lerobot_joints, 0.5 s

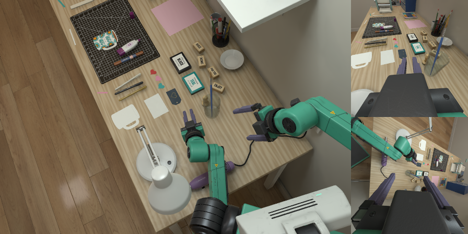R joints 149 8 -126 94 -15 42 86, 369 178 423, 15 55 -82, 56 64 53, 80. L joints -10 -9 17 116 -18 -41 21, 480 408 137, 78 42 -46, 52 -84 11, 16. Torso joints 781. Camera -66 151 1423, 36 21 -91, 31 -95 -10
{"right_j1.pos": 149.4, "right_j2.pos": 7.8, "right_j3.pos": -126.0, "right_j4.pos": 93.7, "right_j5.pos": -14.9, "right_j6.pos": 42.5, "right_j7.pos": 85.9, "right_grip.pos": 100, "left_j1.pos": -10.1, "left_j2.pos": -9.2, "left_j3.pos": 16.6, "left_j4.pos": 115.6, "left_j5.pos": -18.3, "left_j6.pos": -41.2, "left_j7.pos": 20.8, "left_grip.pos": 20, "t1.pos": 781.3}

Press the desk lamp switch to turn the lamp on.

{"right_j1.pos": 149.4, "right_j2.pos": 7.7, "right_j3.pos": -126.1, "right_j4.pos": 93.7, "right_j5.pos": -14.9, "right_j6.pos": 42.5, "right_j7.pos": 86.0, "right_grip.pos": 100, "left_j1.pos": -4.2, "left_j2.pos": -8.5, "left_j3.pos": 28.3, "left_j4.pos": 123.3, "left_j5.pos": -16.1, "left_j6.pos": -87.4, "left_j7.pos": 26.0, "left_grip.pos": 0, "t1.pos": 781.1}
